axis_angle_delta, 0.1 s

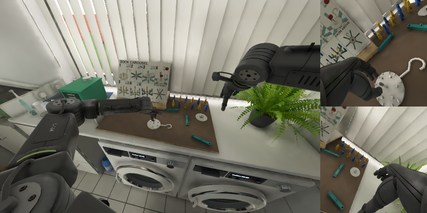R 565 -55 316, 0 0 -100, 100 0 0, 81, tips 13 -10 103, 18 89 104, 3 90 105, -11 90 102, -24 88 86. L 576 283 77, 0 0 -100, -98 -22 0, 23, tips 12 -22 104, 20 -57 105, 5 -57 105, -8 -34 55, -18 -33 50. Base. Head 24 38. Camera 133 36 571, 72 32 -62, 41 -91 0

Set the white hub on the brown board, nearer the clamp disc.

right position: 0.0 0.0 0.0
left position: 0.2 -0.1 -2.1; rotation: -0.95 -0.32 0.04 0.5; gripper: 2.2; thumb: 0.0 -0.1 0.0; index: 0.0 0.2 0.0; middle: 0.0 0.2 0.0; ring: 0.0 0.0 0.0; little: 0.1 0.0 0.0
base: 0.0 0.0 0.0
